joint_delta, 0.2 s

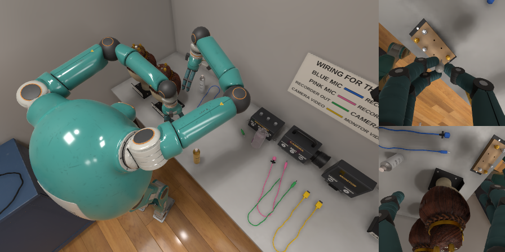R joints 88 57 -57 91 100 -93 -129, 496 -147 281, -1 20 -98, -100 -6 0, 122, tips 0 -70 145, 12 69 146, -12 70 146. L joints 108 11 -86 95 -86 75 39, 299 -149 160, 2 -2 -100, 40 -92 2, 4, tips 0 11 145, 12 -12 147, -12 -7 146. Torso joints 479. Base. Camera -142 -478 948, 48 27 -84, 44 -90 -4

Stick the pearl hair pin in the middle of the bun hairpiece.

R500500500500500500500501t500501500i500500500m500500500 L536537546503555546468496t500496499i500503499m500502499 B500500500
